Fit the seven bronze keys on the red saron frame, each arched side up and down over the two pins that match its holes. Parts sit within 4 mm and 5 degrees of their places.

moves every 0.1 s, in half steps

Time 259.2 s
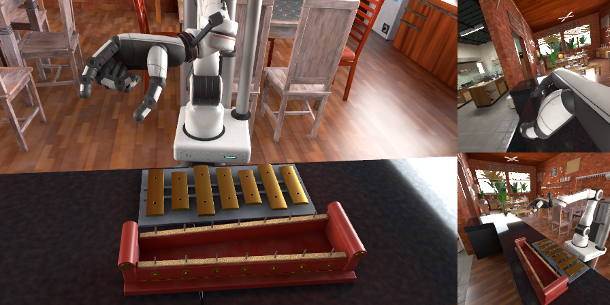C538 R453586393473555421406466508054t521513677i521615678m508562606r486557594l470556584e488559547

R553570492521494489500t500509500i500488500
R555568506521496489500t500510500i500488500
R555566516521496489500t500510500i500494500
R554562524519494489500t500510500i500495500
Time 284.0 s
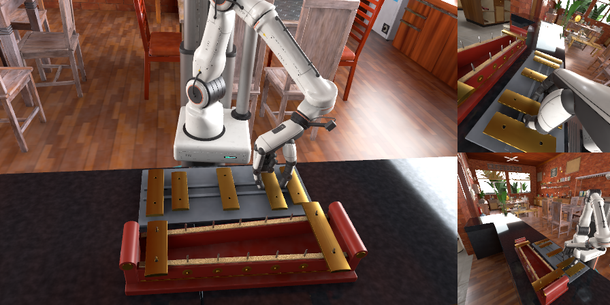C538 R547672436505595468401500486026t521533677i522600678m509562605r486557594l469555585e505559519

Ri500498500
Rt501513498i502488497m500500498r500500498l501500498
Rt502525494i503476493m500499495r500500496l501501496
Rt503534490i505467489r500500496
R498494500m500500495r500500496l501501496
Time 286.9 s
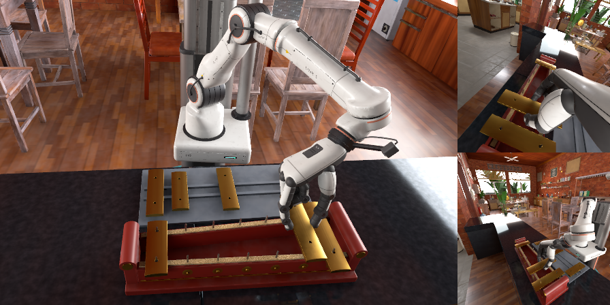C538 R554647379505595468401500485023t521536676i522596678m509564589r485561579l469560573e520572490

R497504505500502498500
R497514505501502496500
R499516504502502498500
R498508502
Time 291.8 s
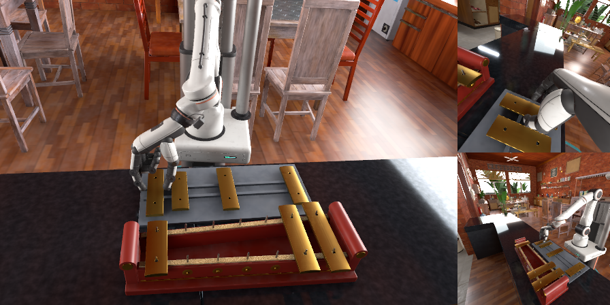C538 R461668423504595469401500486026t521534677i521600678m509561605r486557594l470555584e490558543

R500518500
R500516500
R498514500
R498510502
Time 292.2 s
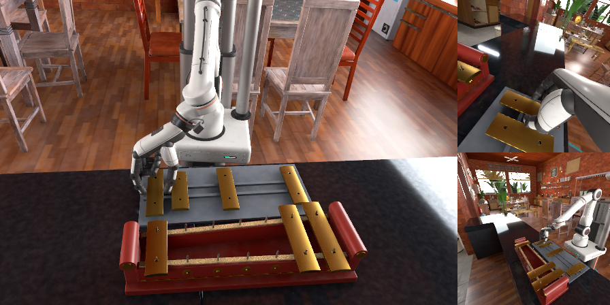C538 R461672423504595469401500486026t521533677i521600678m509561605r486557594l470555584e490558541

hold
R500502500
R500502500
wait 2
Rt499500499
Rt500506500i500495500
Rt500505500
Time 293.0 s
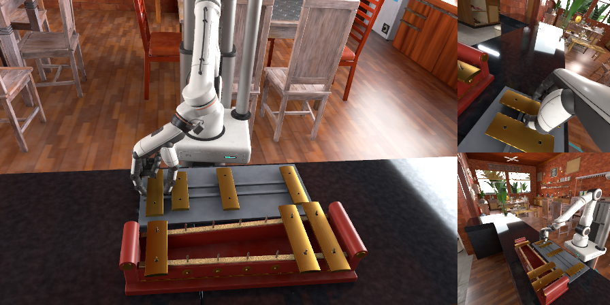C538 R461672423505595469401500486025t522534677i521599678m509561605r486557594l470555584e490558541

Rt499500500i500499500
Rt500510497i501489497m500500499r500500498l500500499
Rt501522494i503477494m500500496r500500496l500500496
Rt503534490i505467489m500500495r500500496l501500496
R500494500i505469490m500500495r500500496l501501496
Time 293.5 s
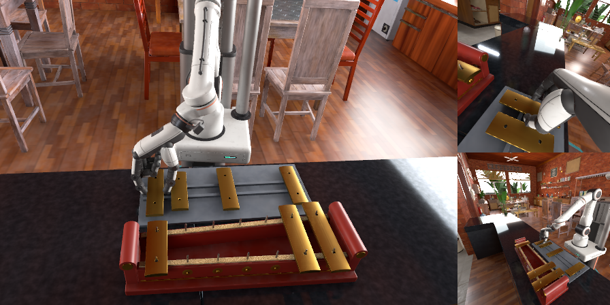C538 R461672423505595469401500486022t522536676i522596678m509562601r486557590l470556581e490558541

R498482500t502534490i505468490m500500495r500500496l501501496
R500460498m500500496r500500496
R502434498m500500496r500501496l500501497
R513416492t504533490m500500496r500501496l500501497
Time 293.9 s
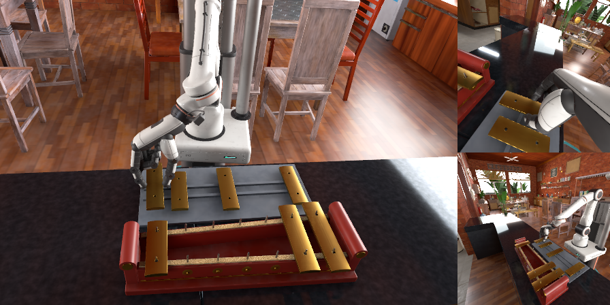C538 R461663423504595469401500486022t520536676i522597678m509562595r486557585l470557577e490559545

R534410481t505533490m500500496r500501496l500501497
R556418466m500500496r499501496l500501497
R572436455
R583452447m500502498r499502498l500501498
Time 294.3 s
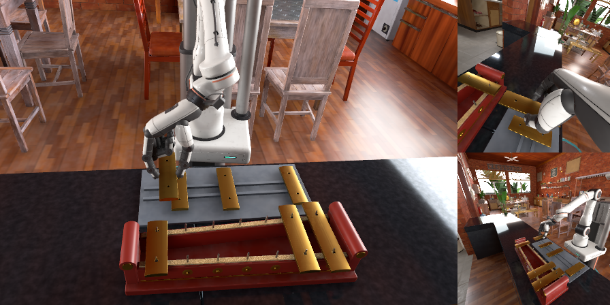C538 R474648415504595469401499486022t521536676i522597678m510562591r486558581l469558573e489558544

R589464445
R593472444500498498500
R593480444t505533490m500501499r500502499
R591486444
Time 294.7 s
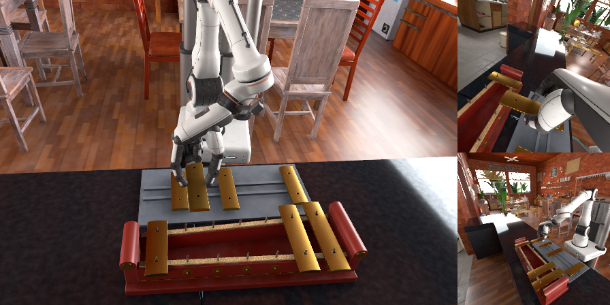C538 R491643405503595469401499486023t521536676i522597678m509564590r486560580l469559572e491557529

R591490444
R593492444
R593492444
R591494444
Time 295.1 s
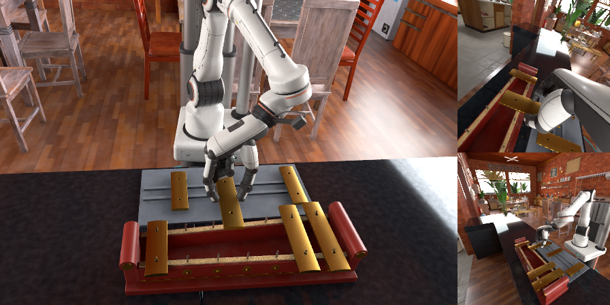C538 R514643391503595470401499486023t521536676i522597678m509564589r486561579l469559572e498559513

R591496444
R587500447
R580502452
R565504460
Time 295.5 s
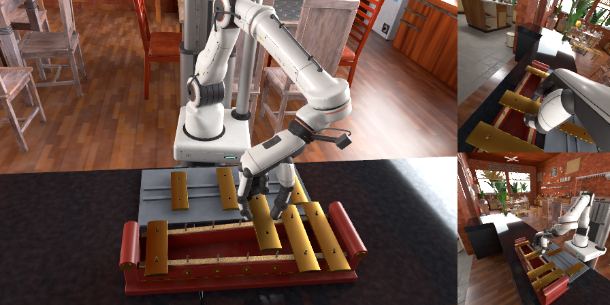C538 R533644380503595470401499486023t521536677i522596678m509564589r486561579l469559572e509565498

R547510473
R526510484
hold
R498494502498498498500
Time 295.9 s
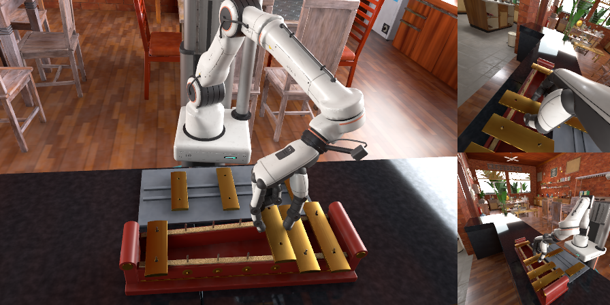C538 R538647376504595469401499486023t522536677i522596678m509564589r486561579l469559572e514569492

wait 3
R498494502
hold
hold
R499504504
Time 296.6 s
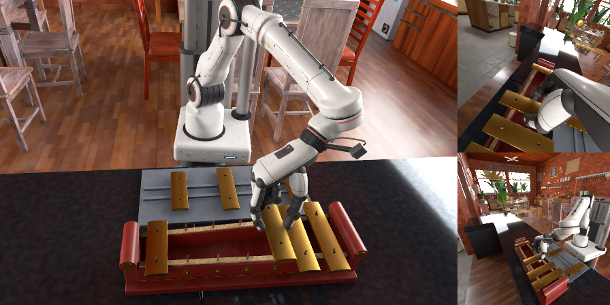C538 R538647376504595469401500485023t522536677i522596678m509564589r486561579l469559572e513568493

R497514505500502500500t505533490
R497516505
R498510502
R498506502
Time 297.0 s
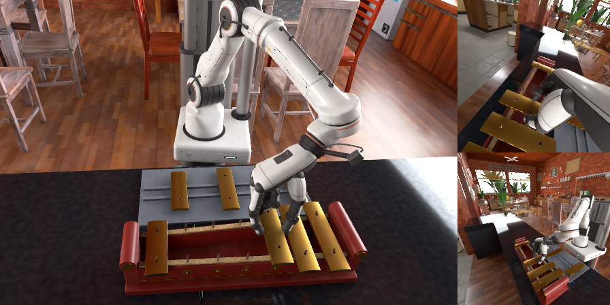C538 R538651377504595469401500486023t522536677i522596678m509564589r486561579l469559572e514569492

R498508502
R498514502
R498520502
R498520502
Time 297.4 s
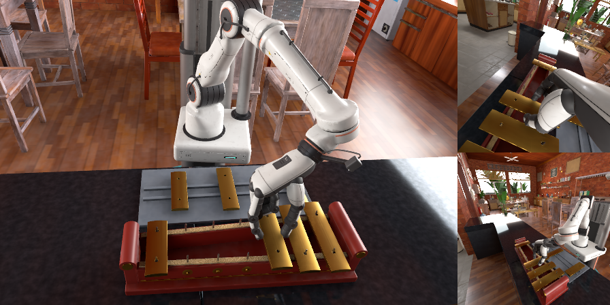C538 R538655377504595469401500486023t522536677i522596678m509564589r486561579l469559572e514570491

R498516502
R497506505
hold
hold
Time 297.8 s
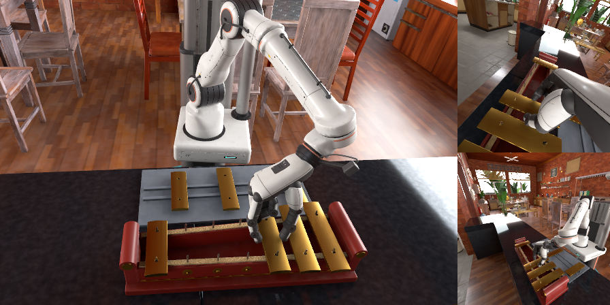C538 R538658377504595469401500486023t523536677i522597678m509564589r486561579l469559572e514570491

R498498502
R498502500t503525493i503476493
R498500500t501509498i501492498
R498498502t500499500i500501500
R498494502t500499500i500501500
R498486502t500498500i500501500
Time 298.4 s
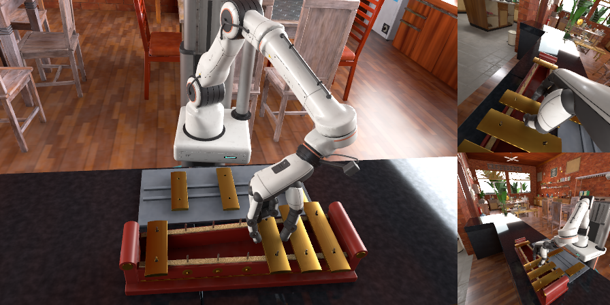C538 R538657377504595469401500486025t523535677i522599678m509564589r486561579l469559572e514570491

R498464502
R495444507t500499500
R485436533m500499504r500499502l500499502
R470442561t499499500m500499508r500496505l501496504
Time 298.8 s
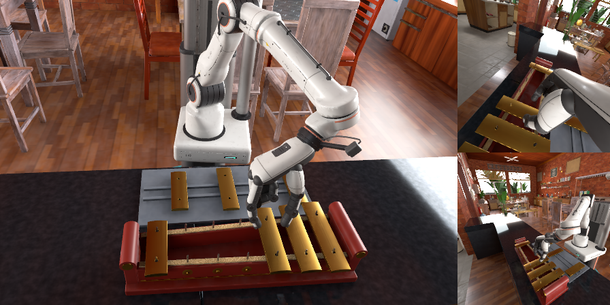C538 R536646381504595469401500486027t523534677i522599678m509563591r486560581l469558573e512567495

R459464583t499500500m499499508r500497508l501498507
R453484596m499500509r500499505l501499505
R450496600t499500500m500499507r500500503l501500503
R452500600i499500500m500498506r500500503l500500502
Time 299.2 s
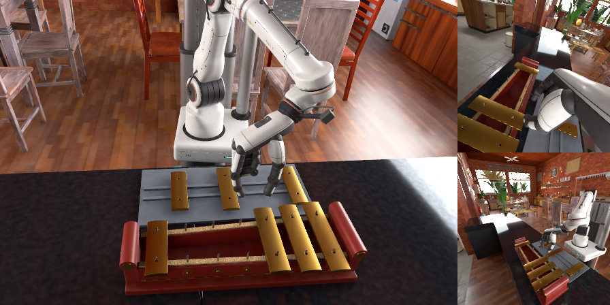C538 R528643398505595468401500486026t522533677i522600678m509562601r486558587l469556579e501560513

R452508600m500500503l500500502
R452516598m500500503r500500503l500500502
R453530596r500500503l501500502
R456544589r500500503l501500502
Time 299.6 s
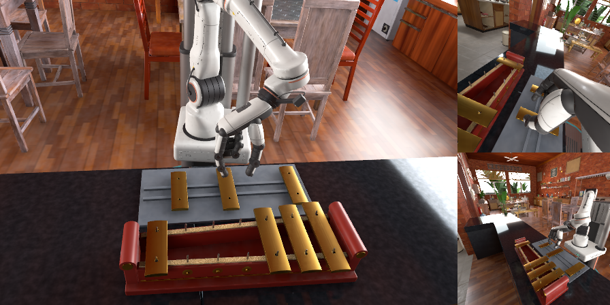C538 R517647422505594468401500486026t521533677i521600678m509561605r486557591l469556582e490557531

R466562572r500500503l501500503
R475574550
R486568526504500499500
R495552511
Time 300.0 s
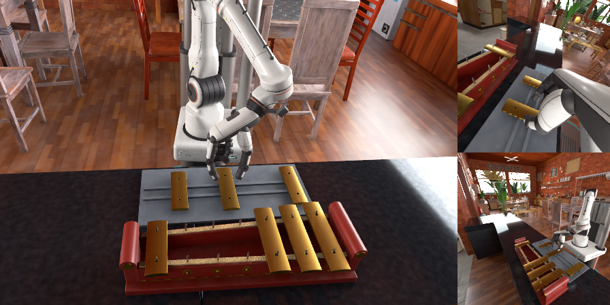C538 R512662431505595468401500485026t521533677i521600678m509561605r486557594l470556584e486558536

R498528502
hold
hold
hold
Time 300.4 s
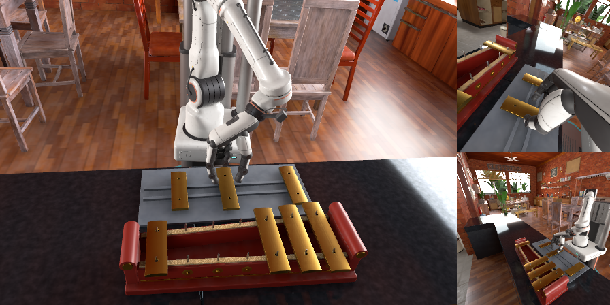C538 R512664431505595469401500486026t521533677i521600678m509561605r486557594l470556584e487557535

hold
hold
R500500500
R500500498
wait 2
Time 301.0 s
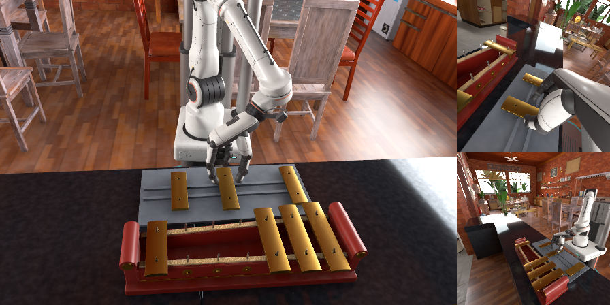C538 R512664431505595469401500486026t521533677i521600678m509561605r486557594l470556584e487557534

hold
R500510502
R502520502
R502524502
